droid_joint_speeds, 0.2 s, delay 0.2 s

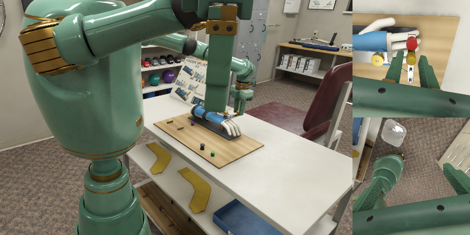R joints 109 -15 68 91 9 153 34, 397 -437 535, 0 0 -100, 0 -100 0, 110. L joints 68 51 -81 70 105 -90 83, 511 404 151, 0 0 -100, 60 -80 0, 28. Torso joints 442. Base. Camera 397 -725 620, -15 89 -42, 98 18 3

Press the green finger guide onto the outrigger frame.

[0.00, 0.00, 0.00, 0.00, 0.00, 0.00, 0.00, 0.00, 0.08, 0.14, -0.06, 0.63, 0.02, -0.16, 0.57, 0.73, 0.000, 0.000, 0.000, 0.00]
